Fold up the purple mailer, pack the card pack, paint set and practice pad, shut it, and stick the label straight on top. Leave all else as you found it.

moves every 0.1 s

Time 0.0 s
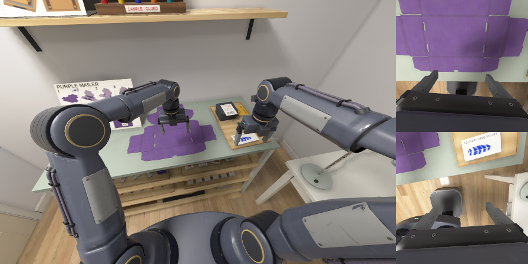C547 R553605331500600500599500512110e576534257 L472620359500600500599500513110e441543289

R500499499 L500499499
B495502502
B483507508
B468513514
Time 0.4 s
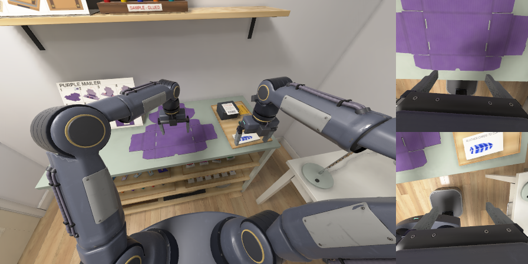C547 R553605330500600499599500512110e576534255 L472621359500600499599500513110e440543288

B457517519
L498499497 B453518521
B458516519
B471511513
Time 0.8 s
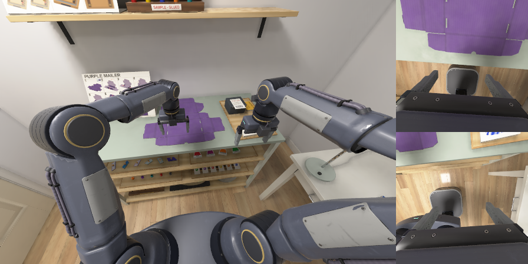C547 R553604331500600500599500512110e577534259 L472620360500600500599500513110e442543292

hold
hold
hold
hold
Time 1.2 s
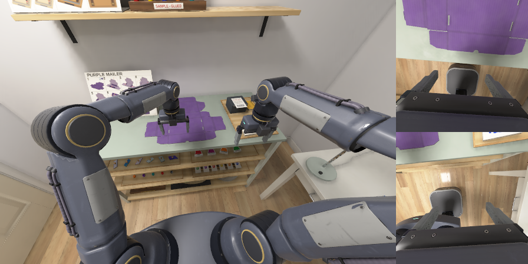C547 R553605331500600500599500512110e576534256 L471621359500600500599500513110e440543289

hold
R499499497
hold
hold
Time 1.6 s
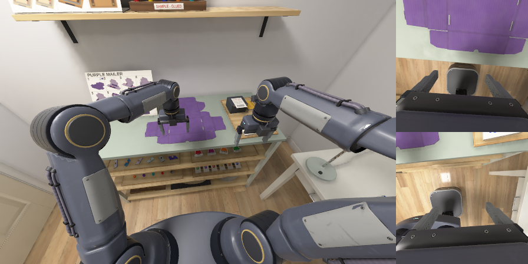C547 R553605331500600500599500512110e576534257 L472621359500600500599500513110e441543289

R499501503501500500460 L497501502501500500460
R495510524505500501460 L483509519507500501460
R490520548510500501460 L468518537513500502460
R487526561512500501500 L459523548516500502460
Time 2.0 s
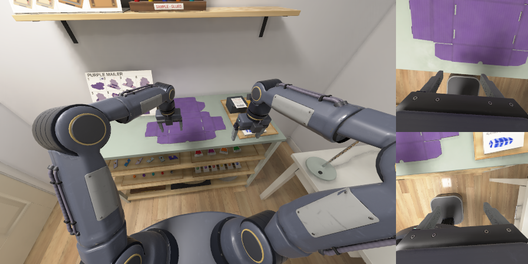C547 R551611344499600508599500512092e574533264 L463626370498599512599500512079e439545291

R486527564513500501460 L458522550517500502460
R487526562514500502460 L459521548518500502460
R487526563514500502460 L458521549518500502460
R487526564515500502460 L457522550518500502460
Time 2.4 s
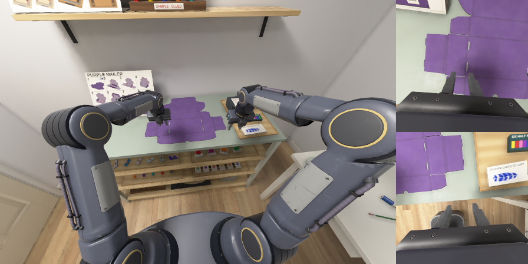C547 R546622370497597526599500512040e568536282 L446635390496594535599500512021e435550297

R486526564514500502460 L458521550518500502471
R487525563514500502467 L459521548518500502500
R488525564514500502500 L458521549518500503500
R487525564514500502500 L458521550518500503500
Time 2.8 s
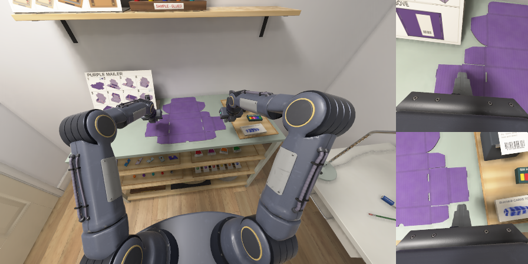C547 R540633396494590543599500513000e562543300 L430644410493583556599501512000e430560305

R487524563514500502500 L462518546517500502500
R487524563514500501500 L475511529512499501500
R488524563514500501500 L490503511
R488524563514500502500
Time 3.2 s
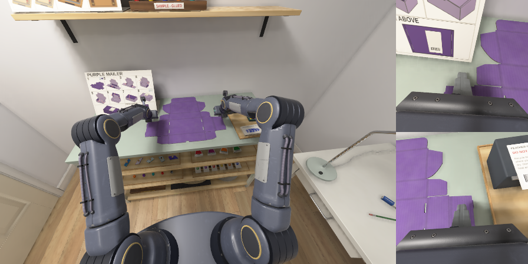C547 R535643421493581558599500513000e556557317 L421648420491574566599500513000e427569311

R489523558514500502500
R492515538
hold
R500496502502500500500
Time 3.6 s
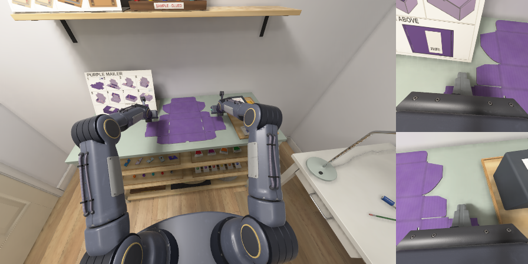C547 R533649434492575566599500513000e552569326 L421648420491574566599500513000e427569311

R500497499
hold
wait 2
L500499498
R500498498 L500498498
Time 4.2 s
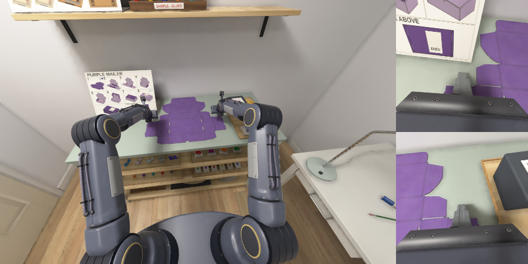C547 R533648435492574566599500513000e552569326 L421648420491574566599500513000e427569311

hold
hold
hold
R500505499 L500505499
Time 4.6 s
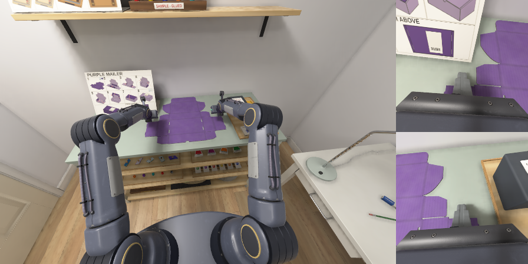C547 R533648434492574566599500513000e552569326 L421648420491574566599500513000e427568310

R500511499 L499511499
R500515499 L499514499
R499512499 L499512499
R499507498 L500507499
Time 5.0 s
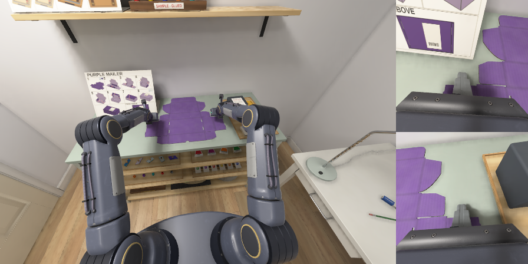C547 R532653434492574566599500513000e551571328 L421653420491574566599500513000e427571312

hold
hold
R501501491 L501500491
R502500481 L502499482
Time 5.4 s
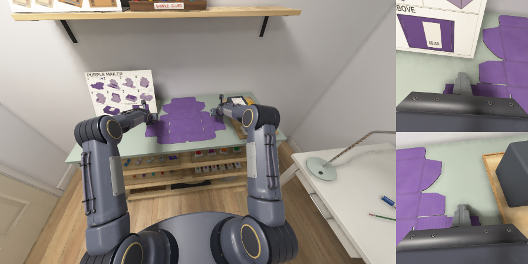C547 R533653433491574567599500513000e551571327 L421653418491574567599500513000e427570311

R504499469 L504499469
R505499461 L505499462
R505499457 L506499458
R505500456 L506499457
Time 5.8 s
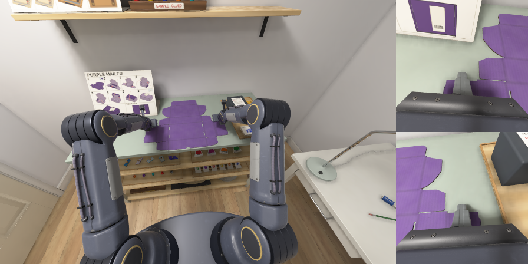C547 R534653418491574567599500513000e550560320 L423653403491574567599500513000e431560305

R506500456 L506499456
R506500457 L506500456
R505500458 L505500458
R504500461 L505500461
